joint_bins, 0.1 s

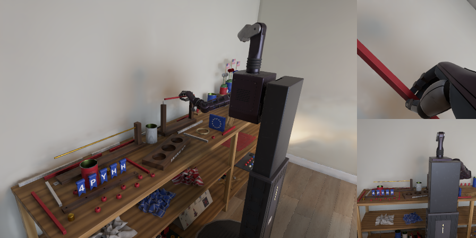R joints 50 48 -81 94 -65 -59 127, 625 -187 247, 95 4 -31, 31 1 95, 7, tips 14 30 104, 18 50 105, 4 50 105, -11 48 102, -23 47 92. Torso joints 781. Base. Camera -363 1041 701, 59 -72 -37, -77 -64 3

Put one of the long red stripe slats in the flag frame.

130 131 129 135 142 132 118 0 128 129 128 128 128 128 128 127 127 128 128 128 128 128 128 128 128 128 128
